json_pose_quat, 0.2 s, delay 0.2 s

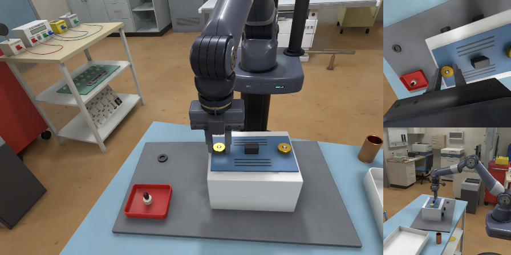R 637 -80 954, 0 0 -100, -11 99 0, 29. Base. Camera 1026 -7 1345, -73 -25 -63, -23 97 -12
{"arm": {"position": [0.637, -0.080, 0.954], "rotation": [0.001, 0.053, -0.999, -0.002], "gripper": 0.029}, "base": [0.000, 0.000, 0.000]}

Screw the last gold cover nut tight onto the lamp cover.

{"arm": {"rotation": [0.002, 0.061, -0.998, -0.002], "gripper": 0.044}}
